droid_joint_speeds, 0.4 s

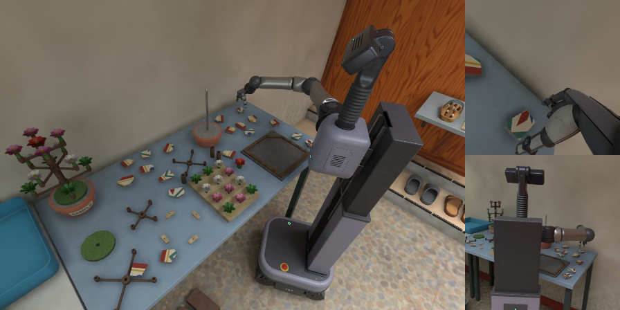R joints 78 78 94 80 -120 -57 53, 528 -500 66, 0 0 -100, 76 -65 0, 52, tips 13 -6 104, 13 81 106, 5 37 63, -9 34 56. Torso joints 724. Base. Camera 282 779 867, 15 -70 -69, -97 -26 5

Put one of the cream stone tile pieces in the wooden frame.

[-0.08, -0.06, -0.10, -0.08, -0.05, 0.16, 0.12, 0.35, 0.000, 0.000, 0.000, 0.000, 0.000, 0.000, 0.000, 0.000, 0.000, 0.000, 0.000, 0.000, 0.000, 0.000, 0.000, 0.000]
